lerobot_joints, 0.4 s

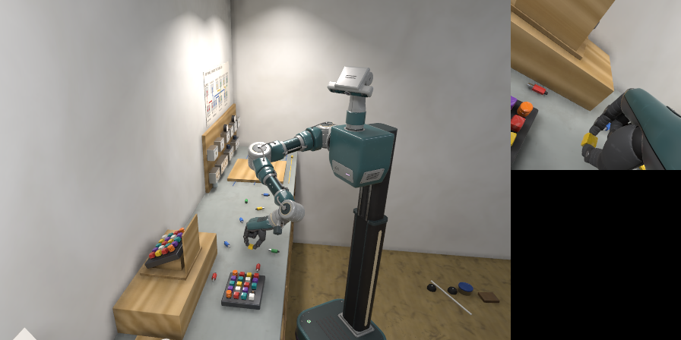R joints 83 2 -108 91 46 -109 132, 532 53 103, 16 -18 -97, 73 -64 24, 5, tips 15 32 124, 15 60 126, 7 44 66, -10 42 59, -21 41 54. Torso joints 776. Base. Camera 956 1060 866, -37 -84 -39, -91 40 0
{"j1.pos": 82.9, "j2.pos": 2.3, "j3.pos": -107.6, "j4.pos": 91.2, "j5.pos": 45.9, "j6.pos": -109.1, "j7.pos": 131.9, "grip.pos": 6, "thumb_x.pos": 15.5, "thumb_y.pos": 31.7, "thumb_z.pos": 123.9, "index_x.pos": 15.4, "index_y.pos": 60.3, "index_z.pos": 125.8, "middle_x.pos": 6.7, "middle_y.pos": 44.0, "middle_z.pos": 66.4, "ring_x.pos": -9.8, "ring_y.pos": 41.7, "ring_z.pos": 59.0, "little_x.pos": -21.3, "little_y.pos": 40.6, "little_z.pos": 53.6, "t1.pos": 775.6, "forward.pos": 0.0, "left.pos": 0.0, "turn_left.pos": 0.0}

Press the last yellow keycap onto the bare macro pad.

{"j1.pos": 74.7, "j2.pos": -11.0, "j3.pos": -100.8, "j4.pos": 70.6, "j5.pos": 33.5, "j6.pos": -105.7, "j7.pos": 117.4, "grip.pos": 0, "thumb_x.pos": 15.8, "thumb_y.pos": 36.9, "thumb_z.pos": 123.0, "index_x.pos": 16.7, "index_y.pos": 53.6, "index_z.pos": 123.6, "middle_x.pos": 6.6, "middle_y.pos": 44.0, "middle_z.pos": 66.3, "ring_x.pos": -9.9, "ring_y.pos": 41.5, "ring_z.pos": 59.1, "little_x.pos": -20.9, "little_y.pos": 40.6, "little_z.pos": 53.5, "t1.pos": 775.9, "forward.pos": 0.1, "left.pos": -0.1, "turn_left.pos": 0.0}
